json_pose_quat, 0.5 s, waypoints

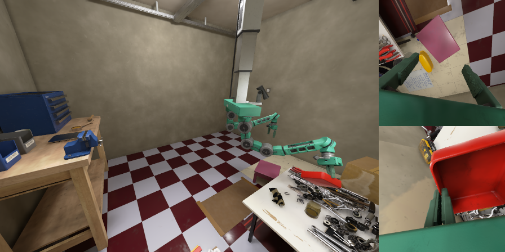R 443 -653 326, -15 -61 -78, -22 79 -57, 4. L 518 169 301, 0 0 -100, 0 100 0, 104. Base. Camera -483 -1364 928, -3 95 -32, 100 3 0
{"right": {"position": [0.443, -0.653, 0.326], "rotation": [0.106, 0.081, -0.940, 0.314], "gripper": 0.004}, "left": {"position": [0.518, 0.169, 0.301], "rotation": [0.000, 0.000, -1.000, 0.000], "gripper": 0.104}, "base": [0.000, 0.000, 0.000]}

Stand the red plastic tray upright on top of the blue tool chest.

{"right": {"position": [0.533, -0.484, 0.399], "rotation": [-0.044, 0.034, -0.983, 0.177], "gripper": 0.000}}
